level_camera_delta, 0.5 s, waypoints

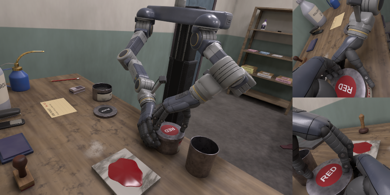R 104 370 504, 65 58 -49, -55 -8 -83, 89, tips 15 -6 125, 20 99 125, 4 96 125, -12 91 121, -28 93 108. L 119 320 497, 0 100 0, 98 0 -21, 63, tips 15 -9 124, 21 -86 126, 4 -88 125, -13 -89 122, -27 -91 109. Camera 1280, 5 41 91, 99 -11 0

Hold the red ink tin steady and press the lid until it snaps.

R491495507500500500507t500477489i502528486m501527489r500530491l500525483 L501478501500500501533t501528495i501473494m500474496r500475496l499480489
